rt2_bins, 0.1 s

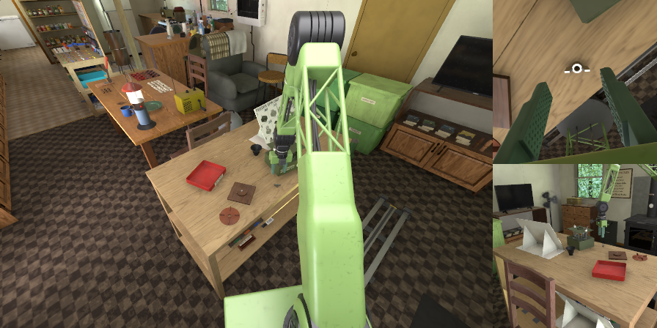R 771 -101 101, 0 0 -100, 2 -100 0, 54. Base. Head -8 43. Camera 22 183 892, 72 -10 -68, -14 -99 0

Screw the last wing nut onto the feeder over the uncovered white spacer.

0 123 128 114 128 128 116 122 128 128 128 128 128
